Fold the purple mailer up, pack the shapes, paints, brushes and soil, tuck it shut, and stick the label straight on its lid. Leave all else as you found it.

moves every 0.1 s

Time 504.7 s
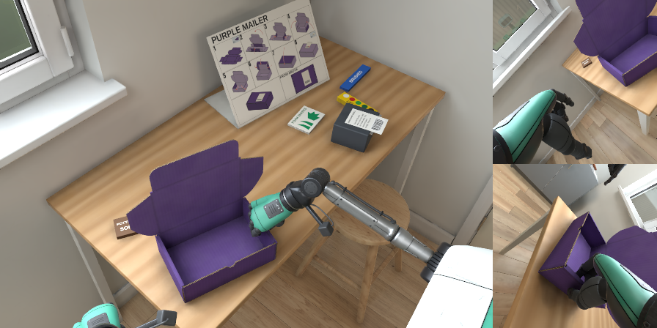C547 R510742418485594531411500455000t515537624i517555623m506546562r490543556l478542551e605707370 L441715337500600501550500413060t515504625i515403625m506456574r490459566l479461559e450672230

Rt502516494i501488495
R500501501t502519493i502486494
Rt502520492i502485493
hold
B500499500
B500494502
B501485505
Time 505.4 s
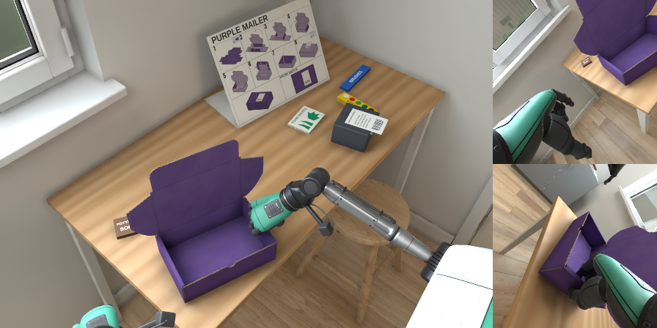C547 R510742418485594530411501455000t515537624i516555623m506546562r490543556l478542551e605707371 L441715337501600500550500413060t515504625i515403625m506456574r490459566l479461559e451671230

B502474507
L503499503 B502464510
Rt502517493i503487494 B503455513
Rt502519492i503485493 B503448515
B504442517
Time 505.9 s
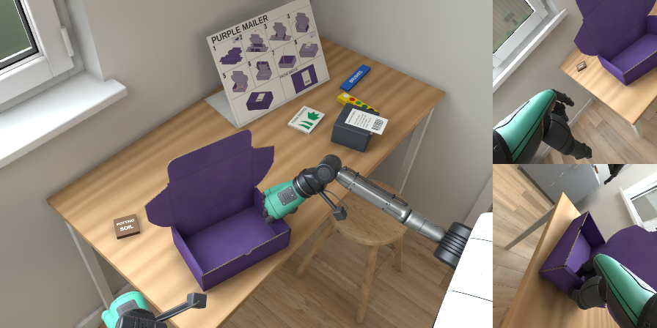C547 R520742429484594530413501452000t515537623i517555623m506546562r490543556l478542551e617707385 L455715345501600500553500415060t515504625i515403625m506456574r490459566l479461559e468671238

Rt502517494i502487495 B504437518
Rt503519493i502485493 B505434519
Rt502513496i500491497 B505433519
Rt503515495i501489495 B505434519
Rt503514495i501490496 B504437519
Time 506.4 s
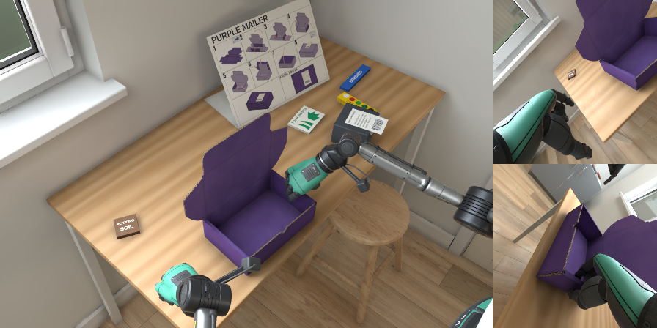C547 R535742448482594529416500446000t513537624i517556624m506546562r490543556l478542551e635707411 L476715360501600500559500419060t515504625i515403625m506456574r490459566l479461559e497671254

Rt504516494i502487495 B504441517
Rt504518493i502485494 B503447515
Rt504516494i502487495 B503454513
R499501499t504518493i502486494 B502463511
Rt504520492i502485493 B502472508
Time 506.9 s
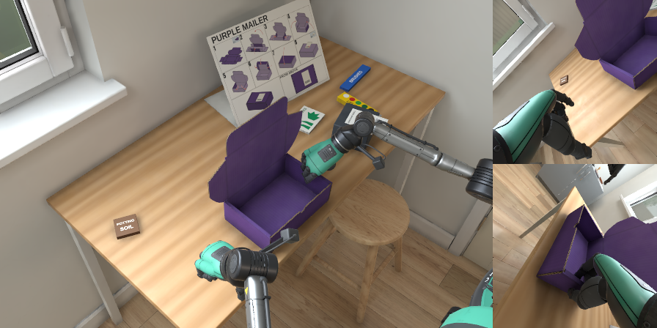C547 R546742463480594527419500441000t514537624i517555624m506546562r490543556l478542551e647707431 L492715372500600500563500422060t515504625i515403625m506456574r490459566l479461559e518671267

B501483505
Ri503485493
hold
hold
hold
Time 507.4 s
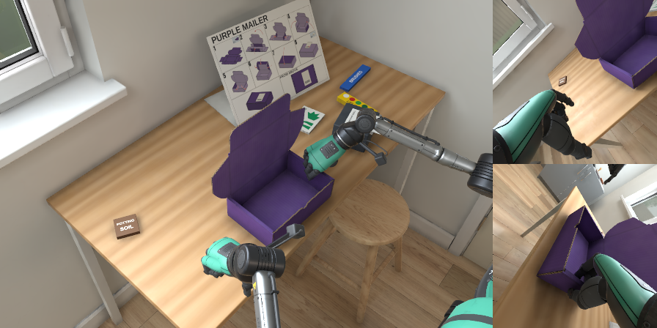C547 R548742466480594528420501441000t514537624i517555623m506546562r490543556l478542551e649707435 L494715373501600500564500423060t515504625i515403625m506456574r490459566l479461559e521671269

hold
R501500506500503500500
R501499509500505500500
R500499507
Rt505513496i501491497
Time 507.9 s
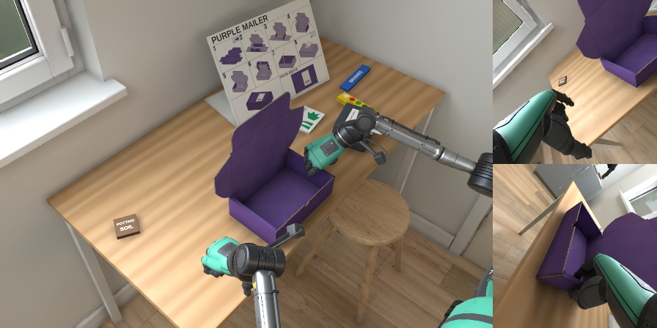C547 R548742468481594528417500444000t513537624i517555623m506546562r490543556l478542551e649707435 L494715374501600500564500423060t515504625i515403625m506456574r490459566l479461559e521671269

R500499500
hold
Rt503510497i500493497
Rt501503499i500497499
Rt500499500i500501500
Rt500499500
Rt500498500i500502500
Rt500498500i500502500
Rt501493499i500507500m500500501r500499501l500499501
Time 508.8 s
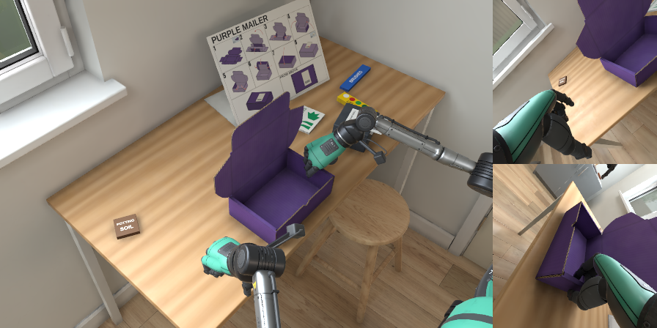C547 R548742468481594528417500444003t513534624i517558624m506545563r490543556l478542551e649707435 L494715374501600500564500423060t515504625i515403625m506456574r490459566l479461559e521671269

Rt501491500i499511501m500499505r500500503l501498504
Rt501492500i498509501m500500505r500499504l500499503
Rt501496501m500499506r500497505l501498505
Rm500497508r500498505l500500503
Rm500498509r500499504l500500503
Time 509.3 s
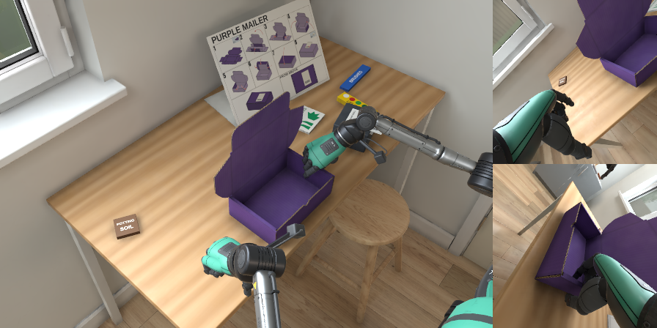C547 R548741468481594528417500444017t514525624i515569625m506543568r490540562l478540556e649707435 L494715374501600500564500423060t515504625i515403625m506456574r490459566l479461559e521671269

Rm500500509r500500504l500500502
Rm500501508r500500502
Rm500502508r500500502
Rm499503508l501500501
R500503501t500498500i500502501
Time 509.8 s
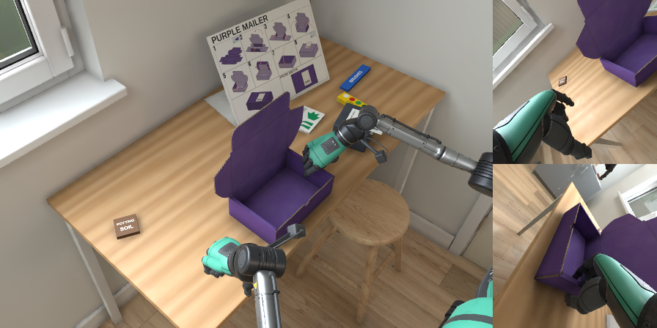C547 R548740468480594529417500444016t515525625i515569625m507541573r490540566l478540559e650707435 L494715373501600500564500423060t515504625i515403625m506456574r490459566l479461559e521671269

R499488501m499504508
R499472500499501499500t501497500i500502500m500504507l500499501
R501462500495502499500t501493500i500506500m500501502
R504464499491503499500t501499500i500501500m500498497
R505474500490507499500t500495500i500505500m500497496
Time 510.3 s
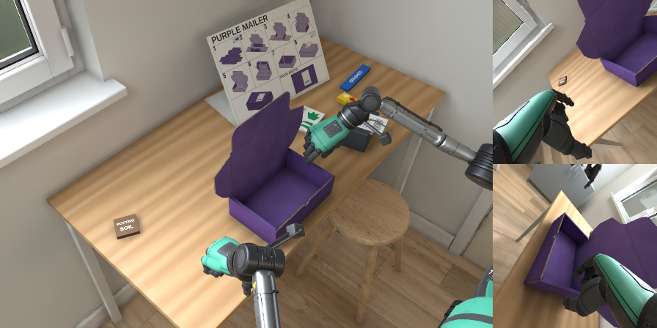C547 R549726468483596521415496447024t515520625i515574626m506544579r490540566l478539560e648703438 L494715374501600500564500423060t515504625i515403625m506456574r490459566l479461559e521671269

R506484502491512499500t500491500i500509500m500498496
R506490503493515499500t500485500i500515500
R507494504495517499500t500483500i500517500m500501497
R507495504496518499500
R507496504496518499500
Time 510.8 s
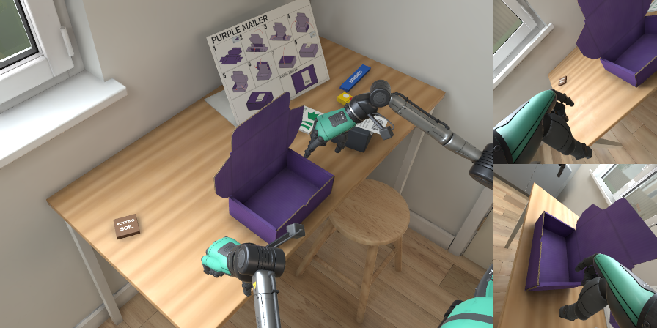C547 R552722469490598514403493475053t515501625i515594626m506544574r490540566l478539560e651703438 L494715374501600500564500423060t515504625i515403625m506456574r490459566l479461559e521671269

R506496504496517499500
R506495504496517499500
R507495504496517499500
R507495504496518498500
R507495504496518498500
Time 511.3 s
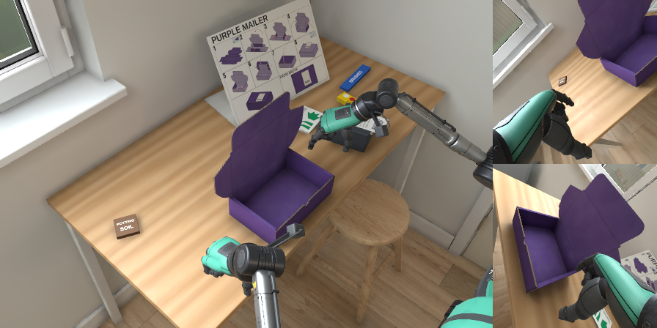C547 R556719471496600509400495508055t515499625i515594626m506544574r490540566l478539560e653704438 L494715374501600500564500423060t515504625i515403625m506456574r490459566l479461559e521671269

R506495504496517499500
R506496504496517499500
R506496504496517499500
R507495504496517499500
R507495503496516499500
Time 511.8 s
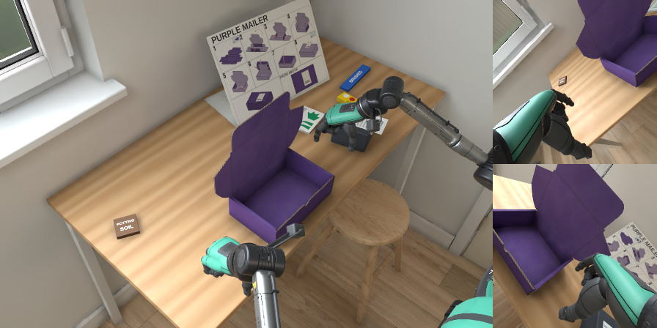C547 R560717473499600502408498539055t515499625i515594626m506544574r490540566l478539560e654705437 L494715374501600500564500423060t515504625i515403625m506456574r490459566l479461559e521671269

R504497502497511499500
hold
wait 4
R501500500
hold
hold
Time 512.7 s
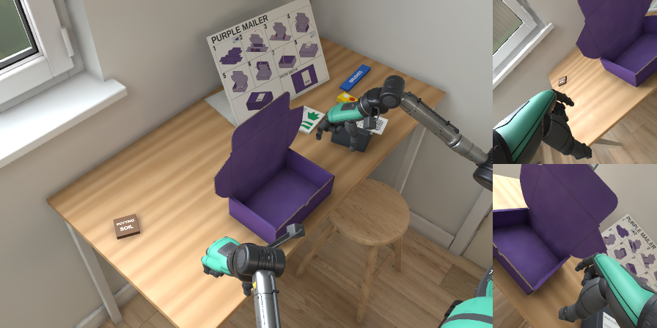C547 R561717474500600500411500545055t515499625i515594626m506544574r490540566l478539560e654705437 L494715374501600500564500423060t515504625i515403625m506456574r490459566l479461559e521671269

hold
Rt500499500m500500501
Rt500497500i501503500m500501512r500500503l501500501
Rt500493499i503508499m499511532r499501525l502497513
Rt500491499i505509499m498539547r497527550l499509537
Rt500491498i505508498m498559537r495552551l493540546
Rt500495499i503504499m499551517r498563528l491566527
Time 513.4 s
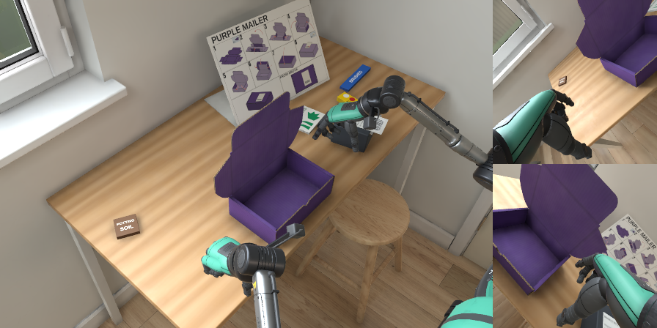C547 R561717474500600500410500545079t515491624i519603625m504566617r488551607l479539587e654705437 L494715374501600500564500423060t515504625i515403625m506456574r490459566l479461559e521671269

Rm500525503r500536507l492553506
Rm500509499r502517498l499527495
Rr501508498l501507497
Rl502503499 Li500499500m500500501
Rl501503498 Lt500502500i501497500m499500512r499500503l500501501
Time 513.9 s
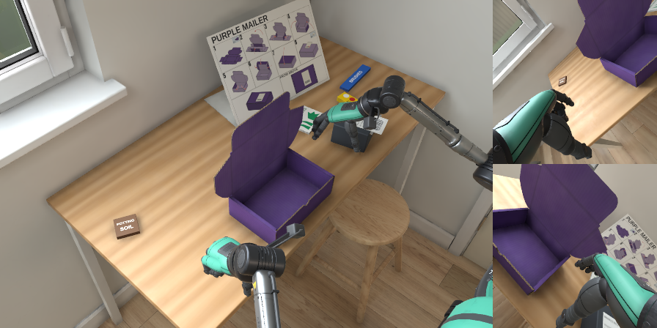C547 R561717474500600500410500545096t515488623i521604625m504606625r488605622l472602604e654705437 L494715374501600500564500423060t515504625i515403625m506456574r490459566l479461559e521671269

Lt500505499i504494499m498489532r499499525l502503513
Rl500502499 Lt500507499i505493499m498461547r496474551l499491538
Lt500506499i504495499m498441537r497445550l494460547
Lm499449517r499443529l491434528
Lm500476502r501463506
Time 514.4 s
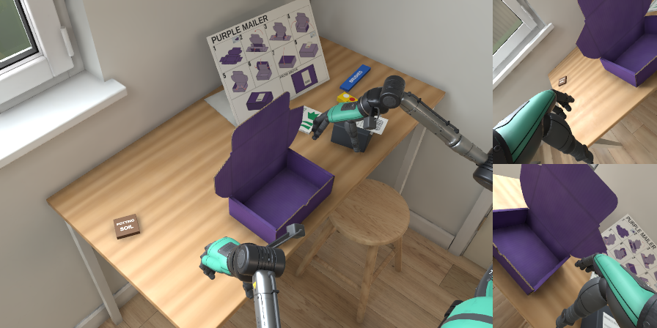C547 R561717474500600500410500545096t515488623i521604625m504606625r488607621l472604602e654705437 L494715374501600500564500423096t515511623i520394624m504403626r487413623l473425610e521671269

Lm500491500r501484498l499477496
Lr500490498l501493496
Lm500497500l501495497
hold
Ll499496498 B500498502
